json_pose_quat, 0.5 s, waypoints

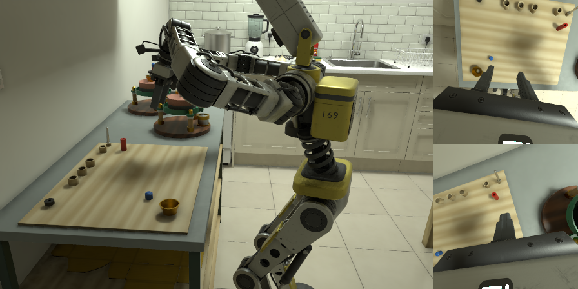R 599 -5 212, 52 15 -84, 27 -96 0, 0. L 397 282 295, 30 6 -95, 21 -98 0, 50. Base. Camera -176 1160 575, 37 -85 -37, -91 -41 2
{"right": {"position": [0.599, -0.005, 0.212], "rotation": [0.039, -0.950, -0.131, -0.279], "gripper": 0.000}, "left": {"position": [0.397, 0.282, 0.295], "rotation": [0.014, -0.982, -0.103, -0.155], "gripper": 0.050}, "base": [0.000, 0.000, 0.000]}

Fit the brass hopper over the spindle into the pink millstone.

{"right": {"position": [0.599, -0.005, 0.211]}, "left": {"position": [0.396, 0.282, 0.295], "rotation": [0.015, -0.982, -0.107, -0.155]}, "base": [0.000, 0.000, 0.308]}
